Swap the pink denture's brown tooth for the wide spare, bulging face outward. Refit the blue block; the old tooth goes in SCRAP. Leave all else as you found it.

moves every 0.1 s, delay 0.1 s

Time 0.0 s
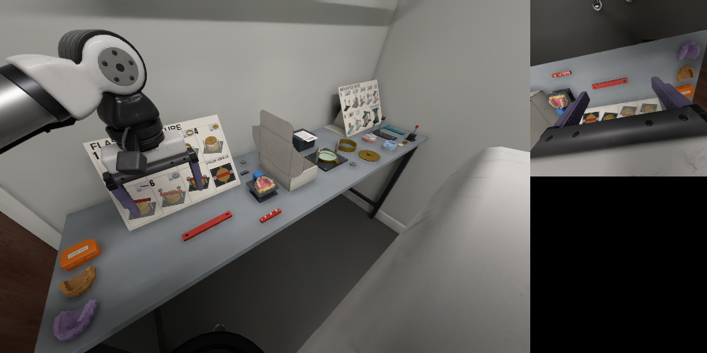C539 R452567314500600500419500441110e410538239 E463539

hold
R500498500
R500492500e500492500
R500485500e500484500
R500479500e500479500
R500474500e501477501
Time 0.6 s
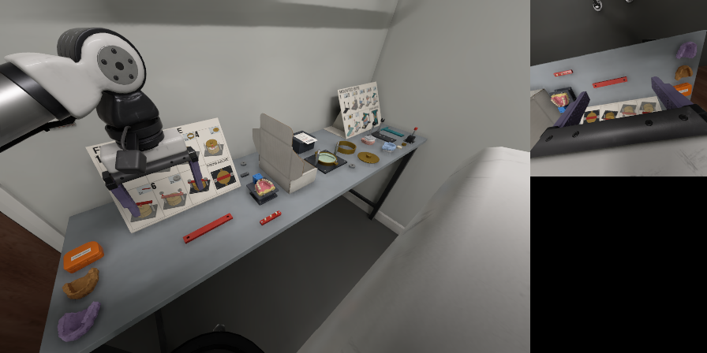C539 R452567314500600500419500441110e410538239 E463539

R500474500e501477501
R500478500e500479500
R500481500e500480500
R500481500e500480500
R500479500e500480500
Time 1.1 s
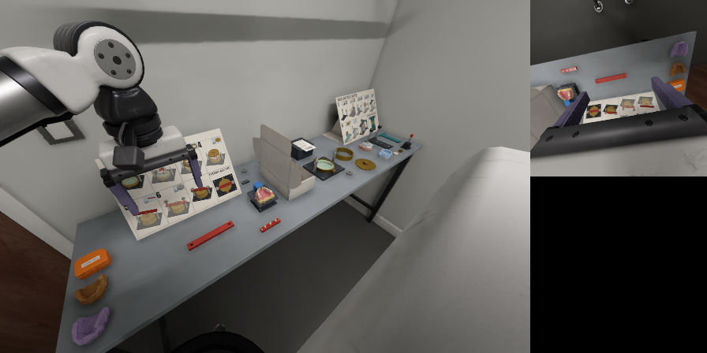C539 R452566314500600500419500441110e410539239 E463539

R500480500e500480500
R500481500e500480500
R500480500e500480500
R500482500e499481500
R500489500e498484499
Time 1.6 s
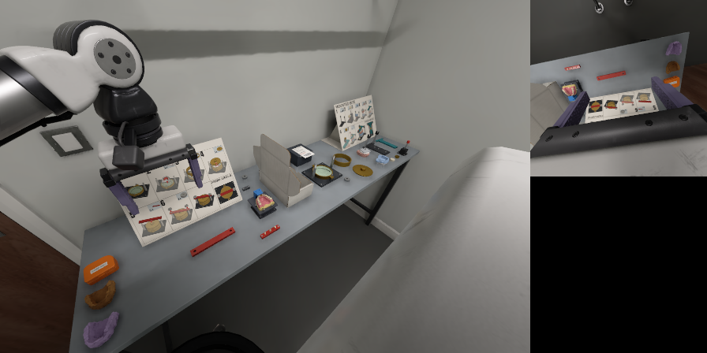C539 R452565314500600500419500441110e410539239 E463539

R500496500
hold
hold
hold
hold
hold
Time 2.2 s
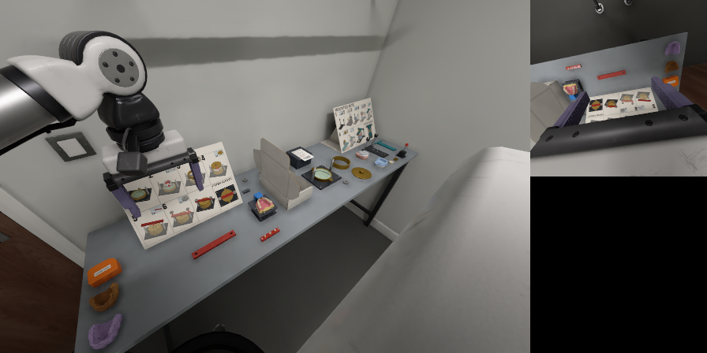C539 R452568314500600500419500441110e410538239 E463539

B500498500
B500496500
B500493500
B499490500
B499487500
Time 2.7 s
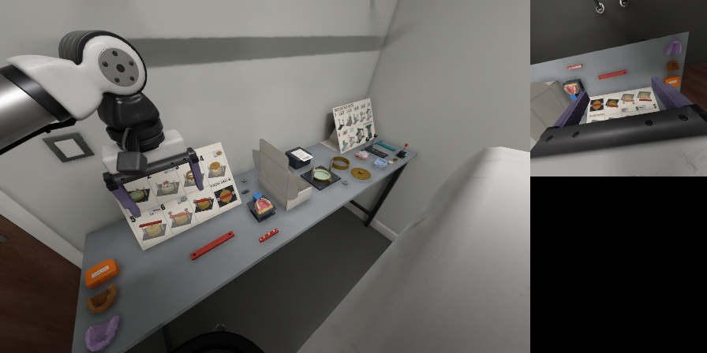C539 R452568314500600500419500441110e410538239 E463539

B499485500
B500482500
B499479499
B499477499
B499475500
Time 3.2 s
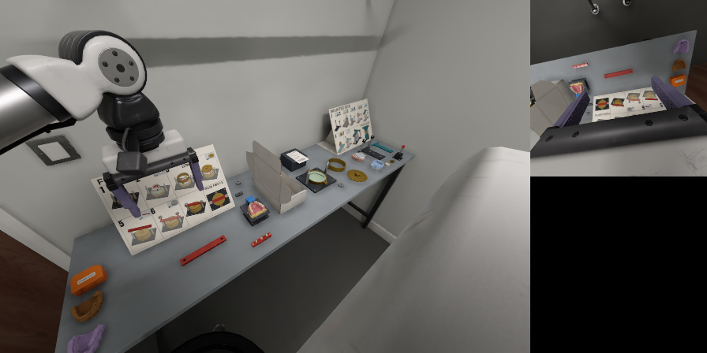C539 R452568314500600500419500441110e409538238 E463539

B499473500
B499471500
B499468499
B498466499
B498464500
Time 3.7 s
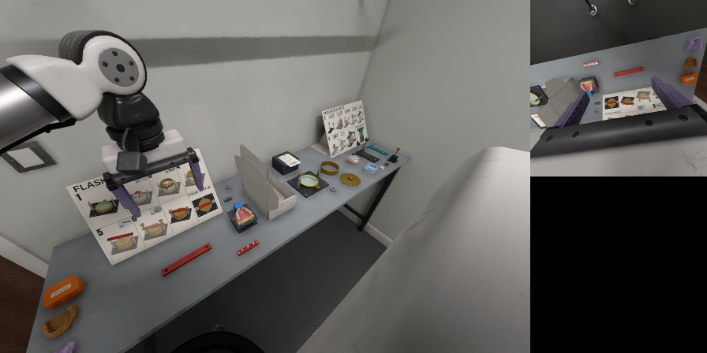C539 R452567314500600500419500441110e409538238 E463539

B498463500
B499461500
B499460499
B498459499
B498458499
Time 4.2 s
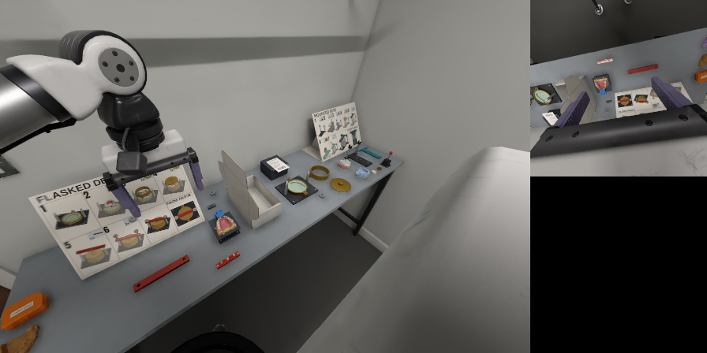C539 R452568314500600500419500441110e408538238 E463539

B498456500
B498455500
B498454499
B498454499
B498454499
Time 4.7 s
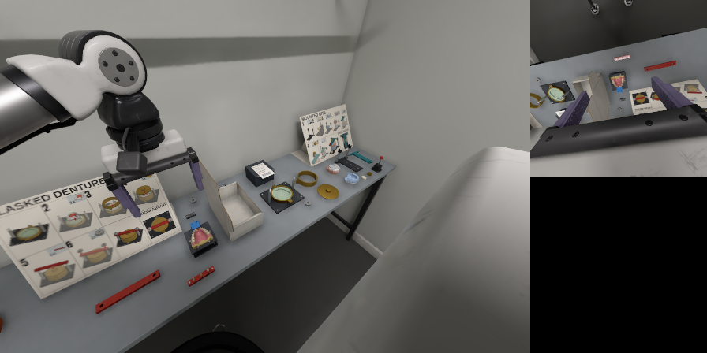C539 R452567314500600500419500441110e408538238 E463539

B498454500
B498454500
B498454499
B498454499
B498454499
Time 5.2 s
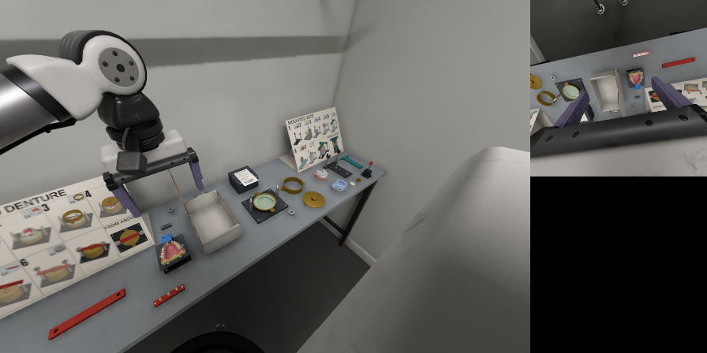C539 R452567314500600500419500441110e408538238 E463539

B498455500
B498456500
B498457500
B499458499
B499459499
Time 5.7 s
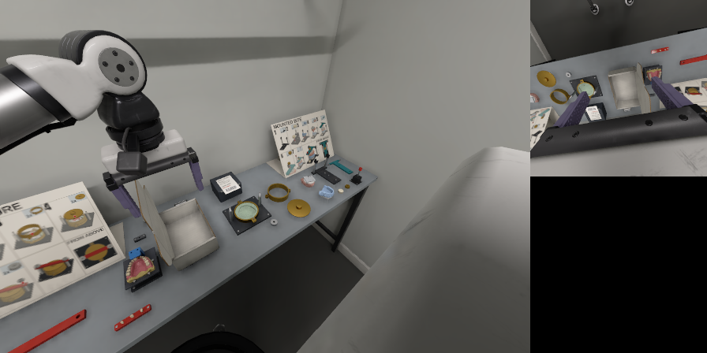C539 R452567314500600500419500441110e408538238 E463539

B498460499
B498462500
B498464500
B499465500
B499467499
